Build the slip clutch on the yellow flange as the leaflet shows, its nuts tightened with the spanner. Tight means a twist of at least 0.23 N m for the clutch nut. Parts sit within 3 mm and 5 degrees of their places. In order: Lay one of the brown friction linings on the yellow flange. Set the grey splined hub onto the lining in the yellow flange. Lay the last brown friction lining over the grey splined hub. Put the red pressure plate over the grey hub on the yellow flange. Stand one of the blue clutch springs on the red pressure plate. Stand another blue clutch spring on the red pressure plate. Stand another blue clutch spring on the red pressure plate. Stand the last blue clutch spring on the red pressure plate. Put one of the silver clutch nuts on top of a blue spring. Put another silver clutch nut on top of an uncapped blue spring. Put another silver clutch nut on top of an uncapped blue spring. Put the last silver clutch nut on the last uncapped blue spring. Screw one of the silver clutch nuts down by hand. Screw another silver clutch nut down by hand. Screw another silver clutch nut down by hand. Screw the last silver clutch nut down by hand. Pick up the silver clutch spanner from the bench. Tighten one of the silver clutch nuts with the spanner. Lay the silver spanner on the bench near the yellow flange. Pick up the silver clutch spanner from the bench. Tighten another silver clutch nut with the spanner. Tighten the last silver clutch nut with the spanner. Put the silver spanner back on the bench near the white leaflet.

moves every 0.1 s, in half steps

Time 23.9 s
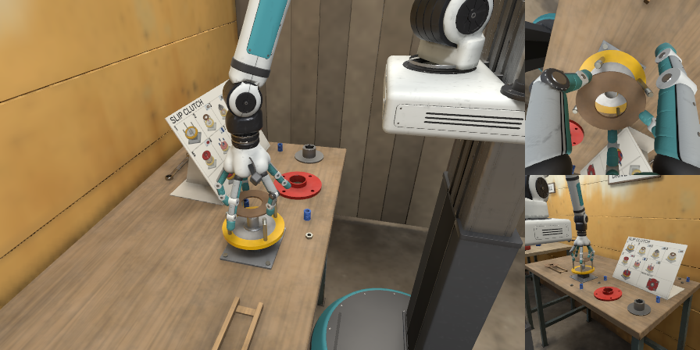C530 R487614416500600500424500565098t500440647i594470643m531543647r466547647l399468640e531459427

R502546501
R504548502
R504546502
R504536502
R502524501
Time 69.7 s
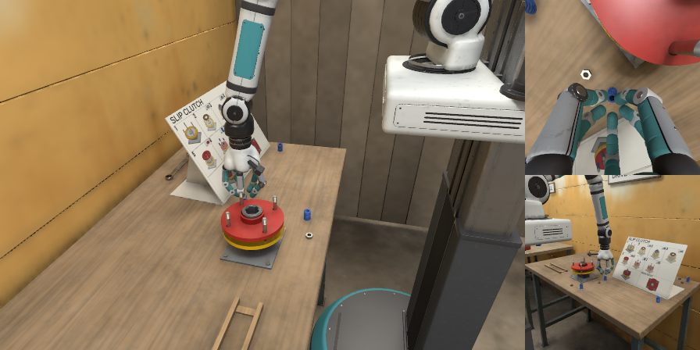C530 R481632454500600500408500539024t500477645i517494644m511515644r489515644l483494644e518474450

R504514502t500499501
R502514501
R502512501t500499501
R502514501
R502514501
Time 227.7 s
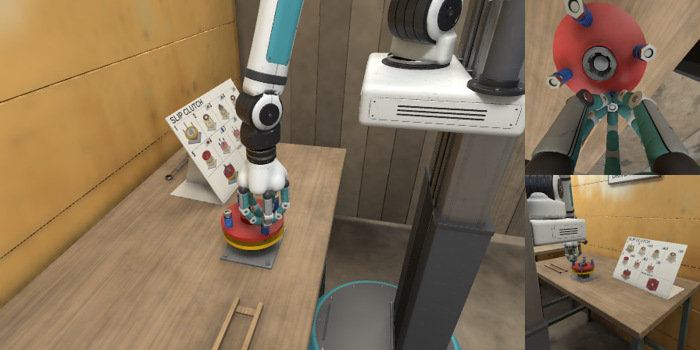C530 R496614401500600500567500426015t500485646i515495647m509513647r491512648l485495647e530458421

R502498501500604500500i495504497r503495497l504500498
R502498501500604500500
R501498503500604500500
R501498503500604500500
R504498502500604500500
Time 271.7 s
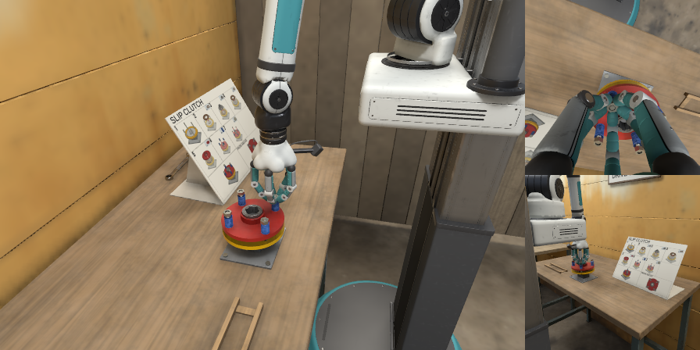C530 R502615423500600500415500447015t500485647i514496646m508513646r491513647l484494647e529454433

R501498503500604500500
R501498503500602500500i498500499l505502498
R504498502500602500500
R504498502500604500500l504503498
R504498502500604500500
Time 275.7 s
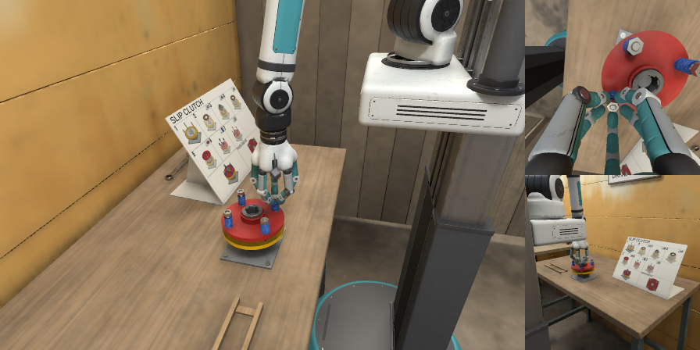C530 R502615423500600500433500574024t500480646i519494647m511516647r489516647l481494647e529454433

R502498501500396500500
R502498501500396500500
R504498502500396500500
R502498501500396500500
R502500501500398500500
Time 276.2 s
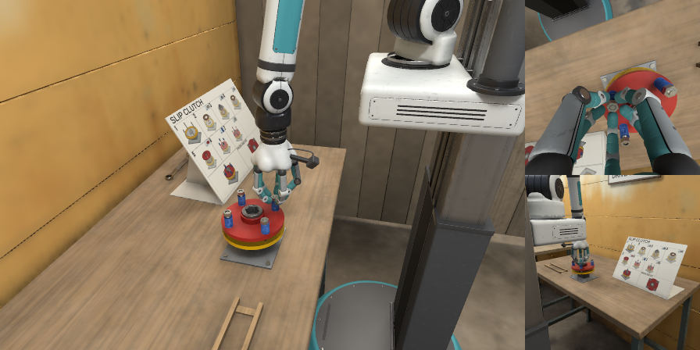C530 R502615423500600500401500485024t500480646i519494647m511516647r489516647l481494647e529454433

R502500501500398500500
R504498502500396500500
R504498502500396500500
R502498501500396500500
R502498501500396500500
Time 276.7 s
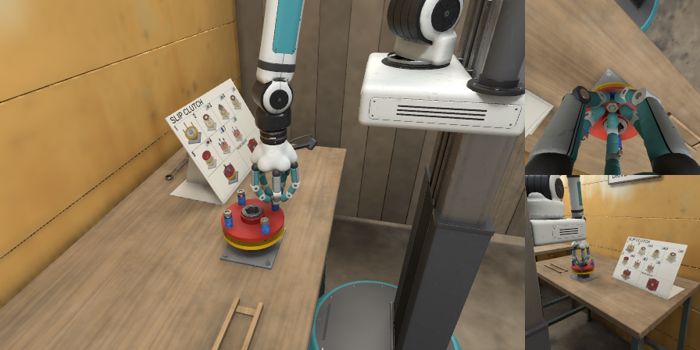C530 R502615423500600500457500410024t500480646i519494647m511516647r489516647l481494647e529454433

R504498502500398500500
R504498502500398500500
R502498501500396500500
R502498501500396500500
R502498501500396500500
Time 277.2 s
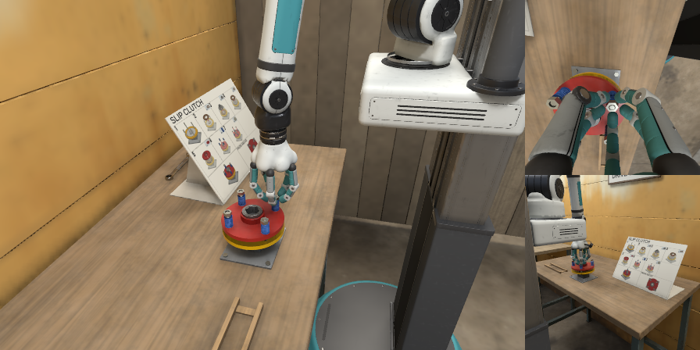C530 R502615423500600500550500414024t500480646i519494647m511516647r489516647l481494647e529454433

R504498502500396500500
R504498502500396500500
R502498501500398500500
R502498501500398500500
R504500502500402500500
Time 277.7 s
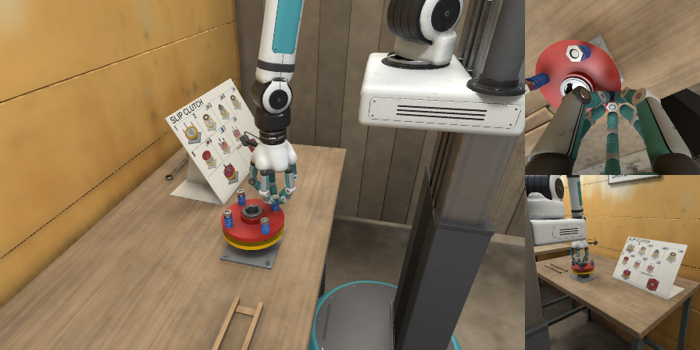C530 R502615423500600501600500493024t500480646i519494647m511516647r489516647l481494647e529454432

R504498502499436502500
R502498501499476502500
R501498503500496500500
hold
hold
Rt500501500i498501500m499499500r501498500l502501500
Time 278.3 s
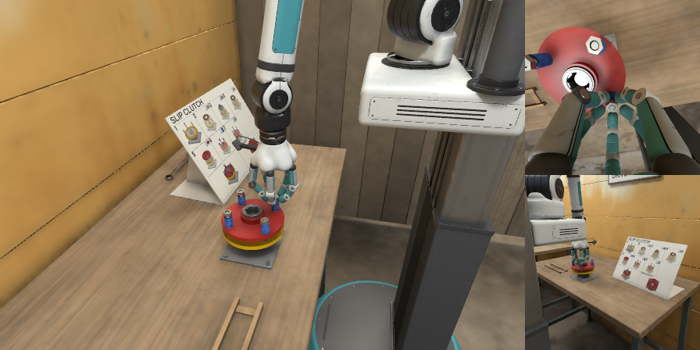C530 R502615423500600500599500512024t500480646i519494647m511516647r489516647l481494647e529454433

Rt500505500i495502500m497496500r503496500l505502500
Rr503496500
Rt500505500i495502500m497496500r503495500l505502500
Rt500505500i499500500m497495500r502497500l506502500
Rt500502499i495501498m498497498r503496498l504501498
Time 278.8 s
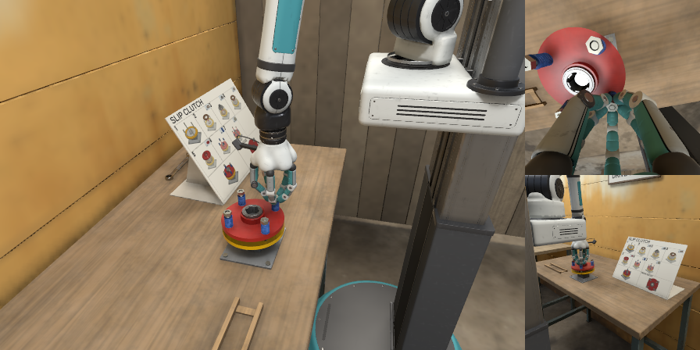C530 R502614423500600500599500512015t500485647i515495648m509513648r491513648l485495648e529454433

R504500502500504500500t500502498i494502497m497496497r503496497l505501497
R504500502500538500500
R502498501500578500500i495502497l504501497
R502498501500600500500m498497498
R502498501499604502500
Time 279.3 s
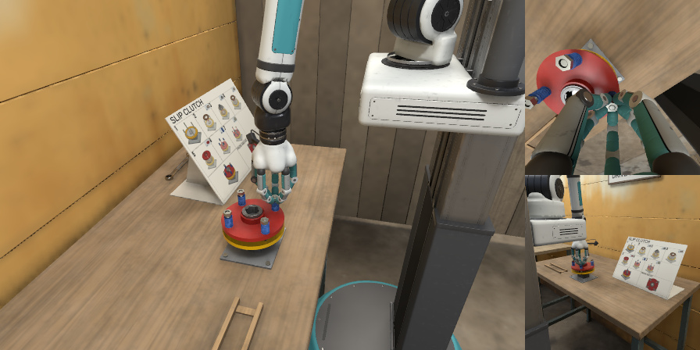C530 R502615423500600500589500455015t500484646i515495647m509513647r491512647l485495647e529454433

R502498501499604502500
R502498501500604500500
R502498501500604500500
R504498502500602500500
R504498502500602500500
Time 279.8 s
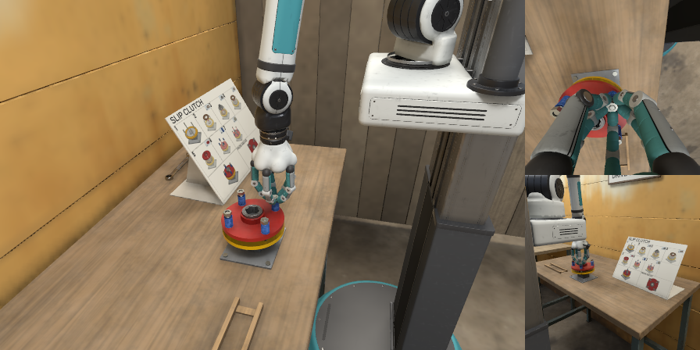C530 R502615423500600500513500401015t500484646i515495647m509513647r491513647l485496647e529454433

R504498502500604500500
R504498502500604500500
R504498502500604500500
R504498502500604500500
R504498502500604500500
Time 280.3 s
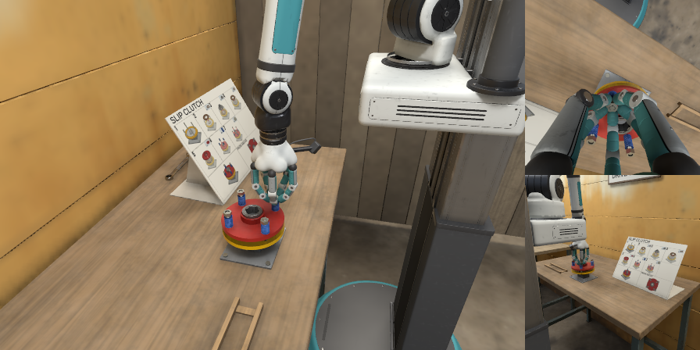C530 R502615423500600500425500434015t500484646i515495647m509513647r491513647l485496647e529454433

R504498502500604500500
R504498502500604500500
R504498502500602500500i496503497r501495497l504499498
R504498502500602500500
R504498502500604500500
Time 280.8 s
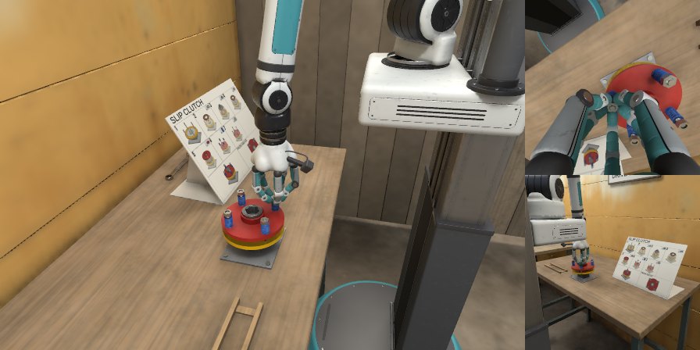C530 R502615423500600500403500525015t500484646i515495647m509513647r491512647l486495646e528454432

R504498502500604500500
R504498502500604500500r503497498l503500499
R504498502500604500500
R504498502500604500500
R504498502500604500500
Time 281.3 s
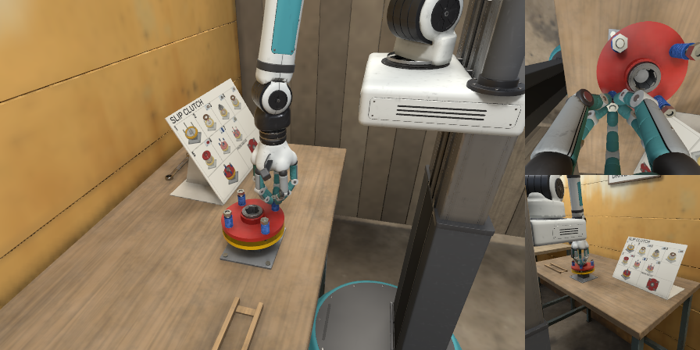C530 R502615423500600500467500594015t500484646i516495647m510513647r491512646l486495646e528454433

R504498502500602500500
R504498502500602500500
R504498502502604501500
R504498502502604501500
R504498502500604500500
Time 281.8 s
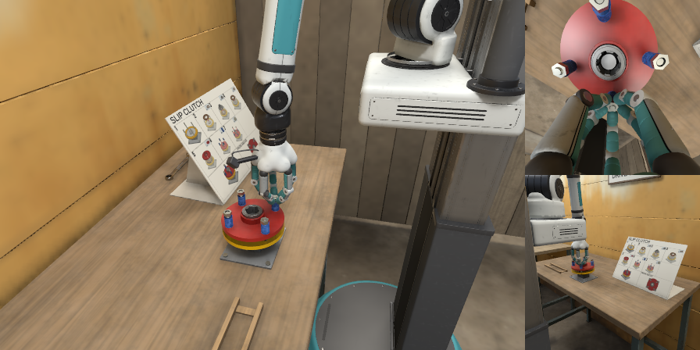C530 R502615423500600500559500580015t500484646i516495647m509513647r491512646l486495646e528454432

R504498502499596502500
R502498501500560500500i495502498r502498499l502501499
R502498501500522500500
hold
hold
Rt500502499i496502498r502498499l502501499
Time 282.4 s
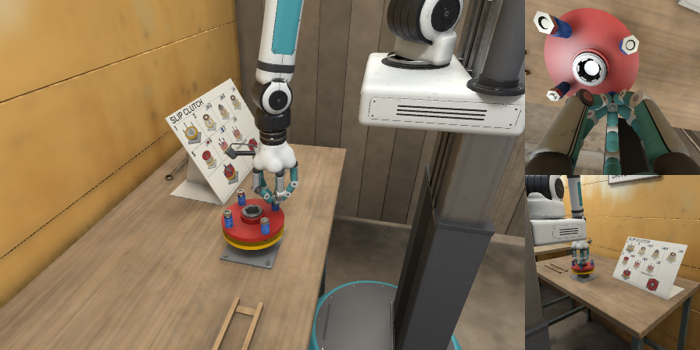C530 R502615423500600500584500554016t500484647i516495647m509513647r491512647l485495647e528454433

Rt500501500i499501500m499499500r501499500l501500500
Rt500499500i501500500m500501500r500501500l499500500
Rm501501500
R504498502t500499500i501500500r499501500
Rt500499500i501500500m501501500r499501500l499499500
Rt500497500i503499500m502502500r498502500l497499500
hold
Rr498502500l497499500
hold
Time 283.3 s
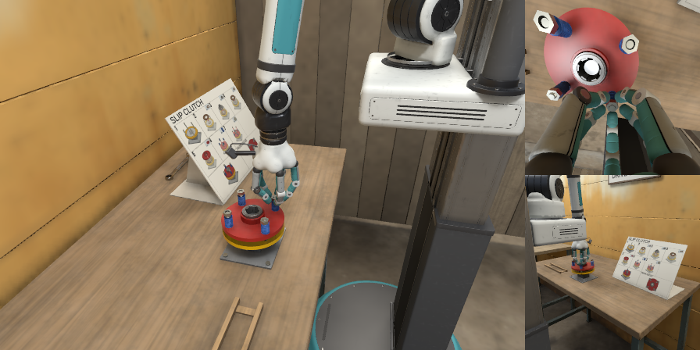C530 R502615423500600500584500554023t500480647i519493647m512515647r489515647l482494647e528454433

R502498501500492500500i500500499m500501500l499500500
R502498501500456500500r500501500
R502498501500418500500
R502498501500400500500
R504498502500398500500
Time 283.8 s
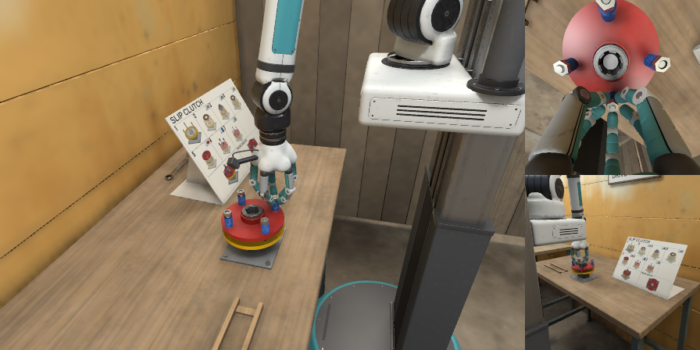C530 R502615423500600500538500592024t500480647i519494646m512516647r489516647l481494647e528454432

R504498502500396500500
R502498501500396500500
R502500501498398499500
R504500502498398499500
R504498502500396500500
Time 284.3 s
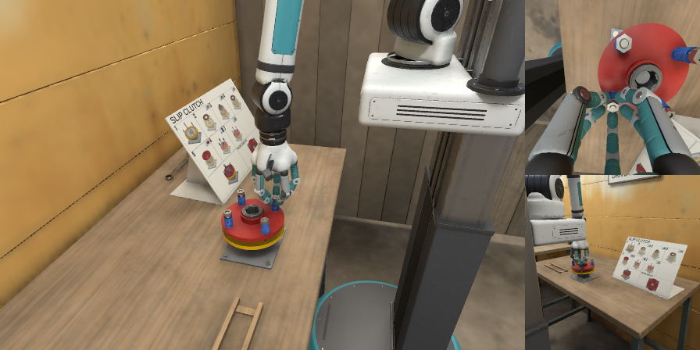C530 R502615423500600500445500584024t500480647i519494646m512516647r489516647l481494647e528454432

R502498501499396502500
R502498501500396500500
R504498502500396500500
R502498501500396500500
R502498501500398500500
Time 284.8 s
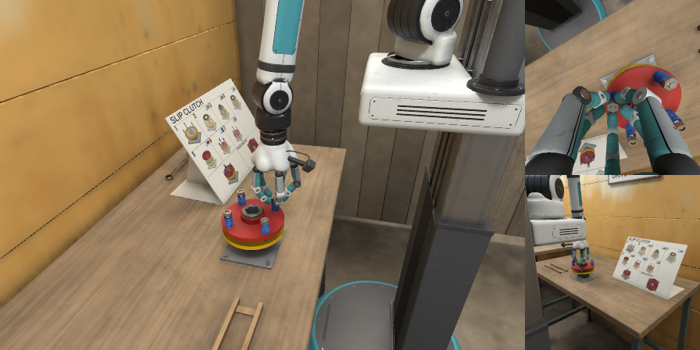C530 R502615423500600500400500501024t500480647i519494646m512516647r489516647l481494647e528454432

R502498501500398500500
R504498502500396500500
R504498502500396500500
R502498501500396500500
R502498501500396500500
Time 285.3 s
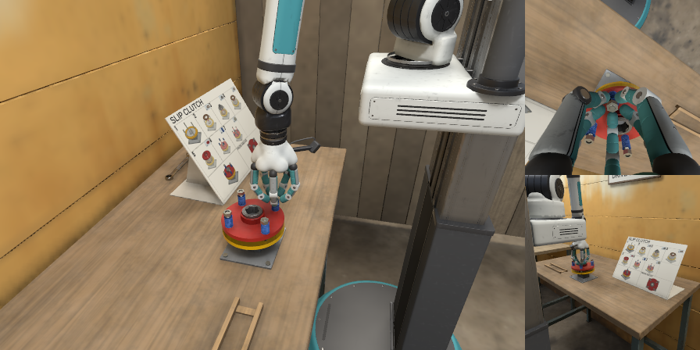C530 R502615423500600500443500418024t500480647i519494646m512516647r489516647l481494647e529454432

R502498501500398500500
R504498502500398500500
R504498502500396500500
R502498501500396500500
R502500501500396500500
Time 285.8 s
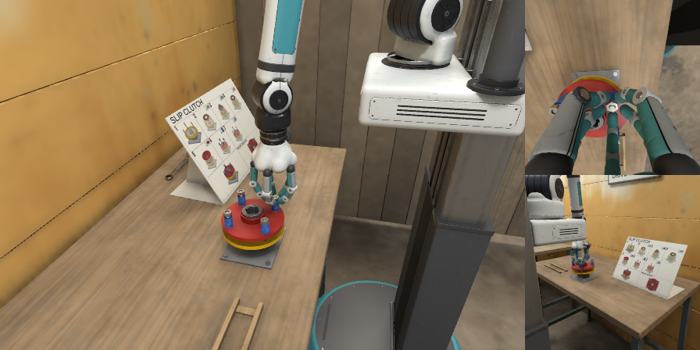C530 R502615423500600500536500407024t500480647i519494646m512516647r489516647l481494647e529454433

R504500502500396500500
R504498502500398500500
R502498501500398500500
R502498501500396500500
R502498501500396500500
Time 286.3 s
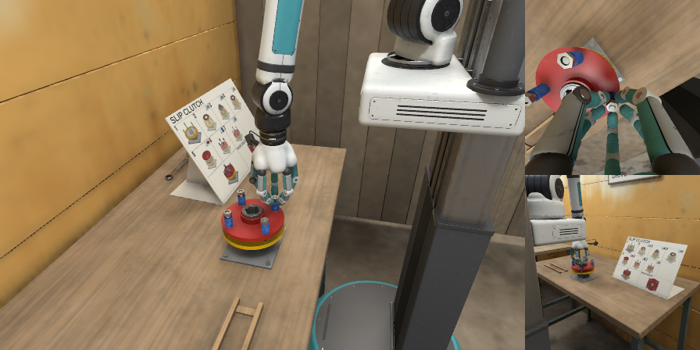C530 R502615423500600500598500478024t500480647i519494646m512516647r489516647l481494647e528454432

R504498502500406500500
R504498502500444500500
hold
hold
Rm500499500r500499500
Rt500504500i497501500m498496500r502496500l504501500
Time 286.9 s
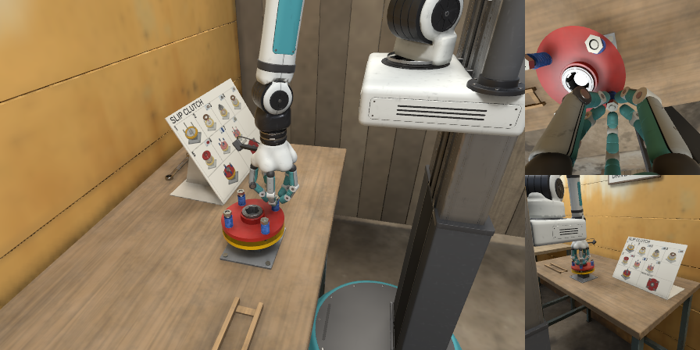C530 R502615423500600501599500512023t500480647i519494646m512516647r489516647l481494647e528454432

Rt500505500i496502500m497495500r503496500l505502500
Rt500505500r503496500
Ri495502500m496495500r504495500l505502500
Rt500500499i495501500m496495499r501499499l501500499
Rt500502499i499500500m498498499r501498499l502501499
Rt500505498i497501498m497496497r503495497l506502497
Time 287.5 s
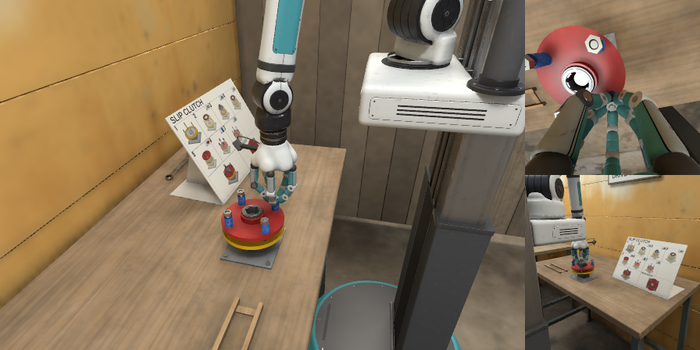C530 R502615423500600501599500512015t500483647i515495647m508511648r491512647l484495648e529454432

hold
R502498501499526502500t500504498
R502498501499568502500i497501498
R501500503500596500500
R501500503500602500500
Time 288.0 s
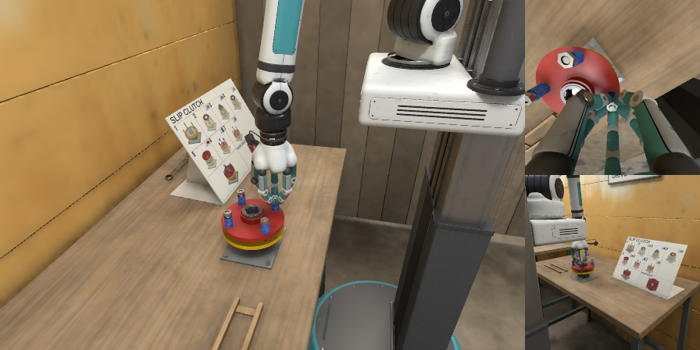C530 R502615423500600500592500460014t500484647i514495646m509511647r492512647l485496648e528454432

R502498501500602500500
R504498502500604500500
R503498504500604500500
R503498504500604500500t500503499r501494497l506501497
R504500502500604500500
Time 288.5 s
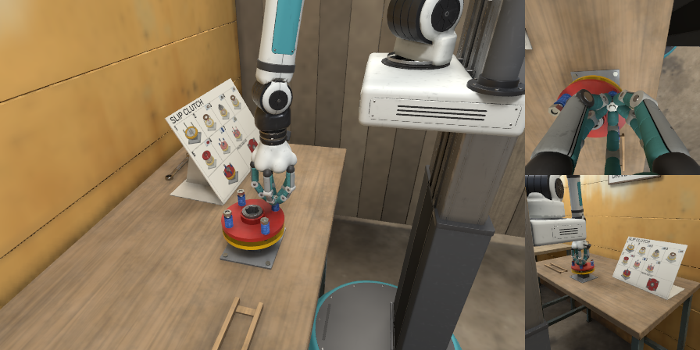C530 R502615423500600500518500402014t500484647i514495646m509511647r492512647l485496648e528454433

R504500502500604500500
R503498504500604500500
R503498504500604500500
R504498502500602500500
R504498502500602500500
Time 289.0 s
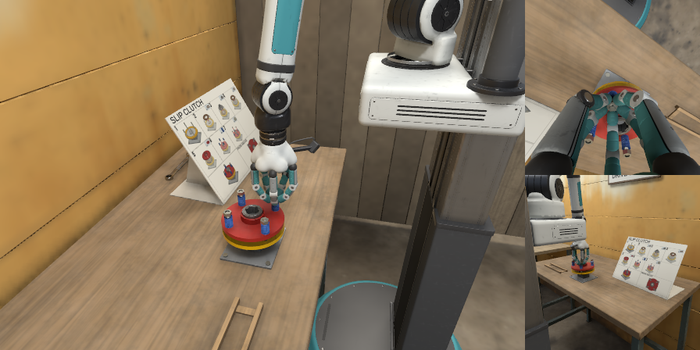C530 R502615423500600500429500429014t500484647i515496646m509511647r491512647l485495647e528454433

R504498502500604500500
R504500502500604500500
R504498502500604500500
R504498502500604500500
R504500502500604500500
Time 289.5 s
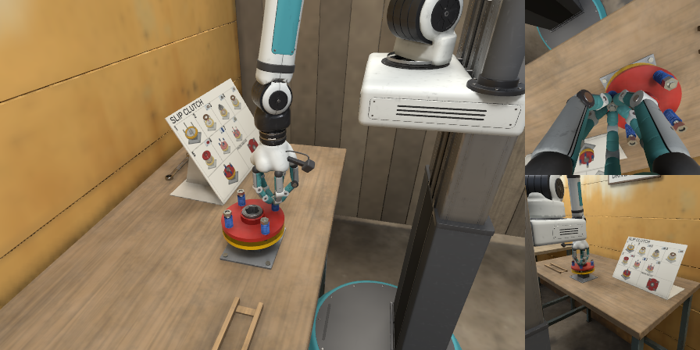C530 R502615423500600500402500520014t500484647i515495646m509511647r492512647l485495647e528454432

R504498502500604500500
R504498502500602500500
R504498502500602500500
R504498502500604500500
R504498502500604500500m496497497l506500497
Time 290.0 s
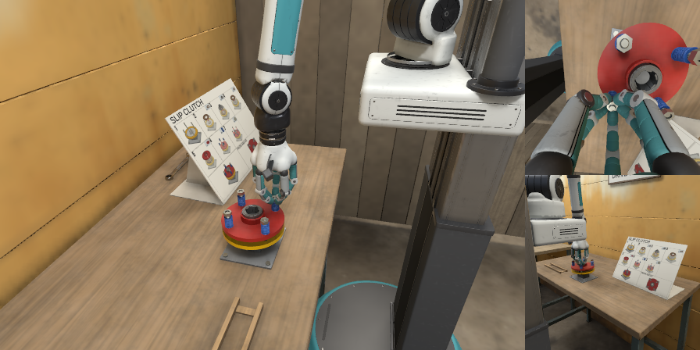C530 R502615423501600500461500592014t500484647i515495646m509511647r492512647l485495647e528454433

R504498500499604502500
R504498500499604502500
R502498501500604500500
R502498501500602500500
R502498501500602500500
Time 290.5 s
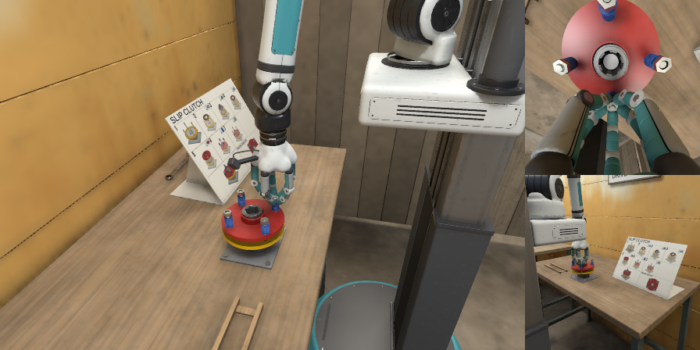C530 R502615423500600500554500584014t500484647i515495646m509511647r492512647l485495647e528454433

R502498501500602500500
R502498501500574500500
R502498501502532501500
hold
hold
